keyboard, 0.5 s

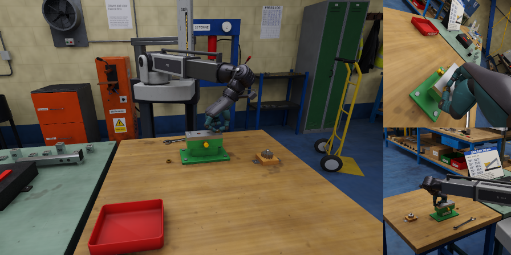R 89 300 729, 0 100 0, -94 0 -34, 0, tips 18 33 104, 19 60 104, 7 34 83, -8 30 75, -17 32 67. Base. Camera 394, -1 36 93, 100 2 0

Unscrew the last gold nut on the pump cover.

> a1 f1 s3 q60 thumb 0 2 -1 index 0 -2 0 middle 0 -2 -7 ring 0 -2 -6 little 1 -1 -7
